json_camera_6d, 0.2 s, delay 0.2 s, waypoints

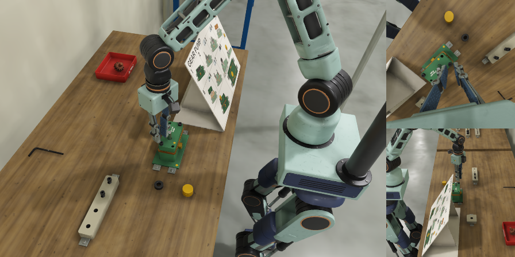R -99 15 939, -5 69 72, -66 52 -54, 21. Base. Camera 822, 3 -69 -72
{"arm": {"position": [-0.099, 0.015, 0.939], "rotation": [0.751, 0.499, -0.432, -0.659, 0.522, -0.542], "gripper": 0.021}, "base": [0.000, 0.000, 0.000]}

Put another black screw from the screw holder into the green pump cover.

{"arm": {"position": [-0.133, 0.029, 0.904], "rotation": [0.536, 0.627, -0.565, -0.843, 0.362, -0.399], "gripper": 0.021}, "base": [0.000, 0.000, 0.000]}
